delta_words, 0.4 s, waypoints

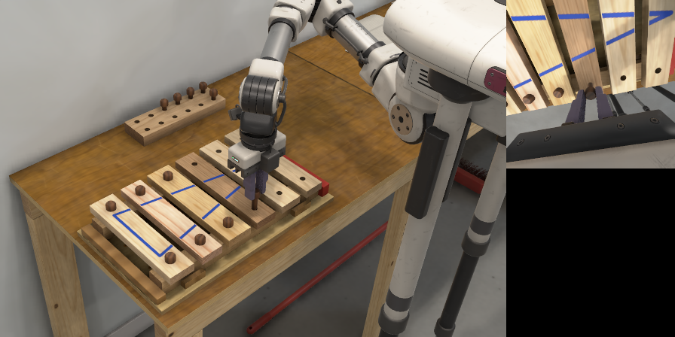R 40 876 1021, 0 100 1, 72 -1 70, 19. Base. Camera 994, 3 63 78, 100 -4 0

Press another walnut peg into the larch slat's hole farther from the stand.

R down 34 close 19 B500500500
